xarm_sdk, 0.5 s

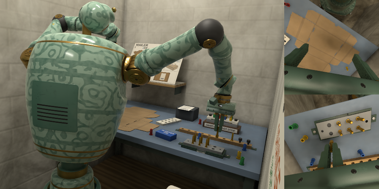R 180 -587 904, 0 0 -100, 30 95 0, 7. L 348 -15 1093, 0 0 -100, 0 100 0, 110. Base. Camera -804 -455 1203, 96 21 -18, 23 -97 7
right.set_servo_cartesian([179.5, -586.9, 903.8, 179.8, 0.2, 162.5])
right.set_gripper_position(51)
left.set_servo_cartesian([348.2, -14.9, 1093.1, 180.0, -0.1, -179.9])
left.set_gripper_position(850)
base.move(0.0, 0.0, 0.0)

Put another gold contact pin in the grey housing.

right.set_servo_cartesian([167.5, -582.7, 871.9, 179.7, -0.1, 162.6])
right.set_gripper_position(0)
left.set_servo_cartesian([348.6, -15.3, 1092.9, 180.0, 0.0, -179.9])
